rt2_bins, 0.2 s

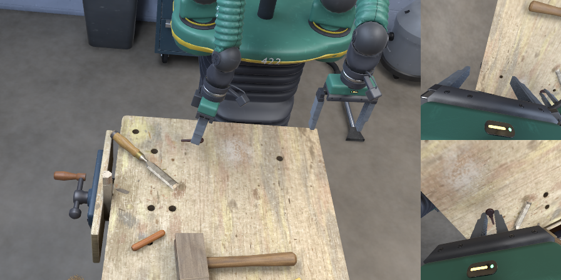R 407 -212 61, 11 -18 -98, 96 -25 15, 21. L 507 113 226, 0 0 -100, 0 -100 0, 110. Camera 1463 -377 1158, -68 13 -72, 7 99 12

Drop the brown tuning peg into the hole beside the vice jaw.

0 122 115 133 151 115 115 236 128 128 128 128 128 128 0
